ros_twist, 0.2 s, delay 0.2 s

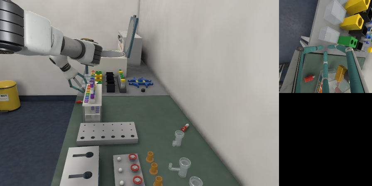R 713 -317 28, 27 -46 -84, -24 -88 41, 18, tips 0 -15 199, 13 8 200, -13 8 199. Base. Camera -460 -444 541, 89 -19 -40, -18 -98 8

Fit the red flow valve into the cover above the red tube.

twist: {linear: {x: -0.003, y: -0.002, z: 0.042}, angular: {x: 0.00, y: 0.00, z: 0.00}}
gripper: {position: 0.032}
thumb: {thumb_x: 0.000, thumb_y: 0.000, thumb_z: 0.000}
index: {index_x: 0.000, index_y: 0.000, index_z: 0.000}
middle: {middle_x: 0.000, middle_y: 0.000, middle_z: 0.000}
cmd_vel: {linear: {x: 0.000, y: 0.000}, angular: {z: 0.00}}
